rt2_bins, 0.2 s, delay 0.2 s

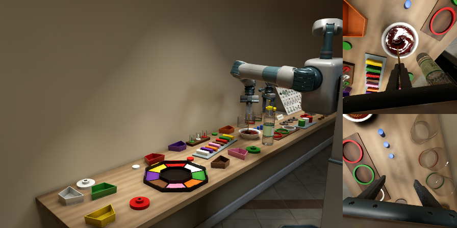R 598 -416 122, 0 0 -100, 86 -51 0, 94. L 551 -55 156, -19 28 -94, -84 -55 1, 6. Base. Camera -574 1843 764, 69 -68 -26, -71 -71 -1

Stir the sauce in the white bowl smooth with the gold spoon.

0 128 128 128 128 128 128 67 116 122 128 129 128 128 255 128 128 128
